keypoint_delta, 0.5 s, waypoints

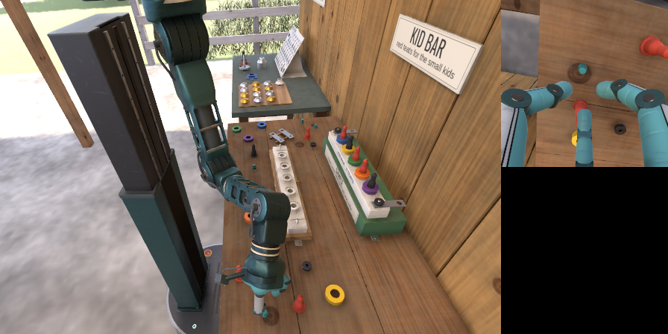R 2 639 290, 0 100 0, 27 0 96, 33, tips 0 -25 152, 21 12 152, -21 12 152. Base. Camera 747, -3 64 77, 100 5 0

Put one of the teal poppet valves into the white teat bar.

R494544496501501496500500506t500501500i501500500m501499500 B501500500
